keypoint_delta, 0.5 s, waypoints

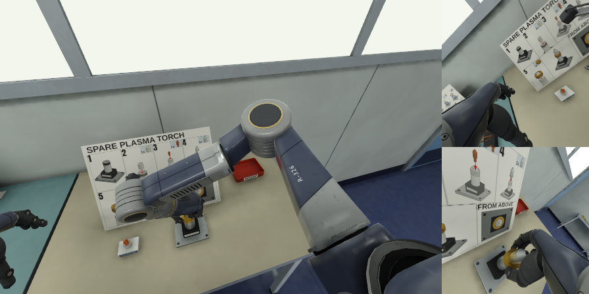R -102 512 297, 0 100 0, 71 1 70, 35, tips 16 23 124, 24 72 125, 6 72 125, -10 40 63, -21 39 57. L -414 405 156, 0 100 0, 27 0 -96, 96, tips 15 12 123, 21 -106 124, 4 -106 125, -13 -107 122, -28 -104 102. Base. Camera 616, 0 63 78, 100 0 0

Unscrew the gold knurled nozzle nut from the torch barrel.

R501499501524501501474501496t502535487i498480495m500482494r500500495l500501496 L501500500500499500500499500 B500500500
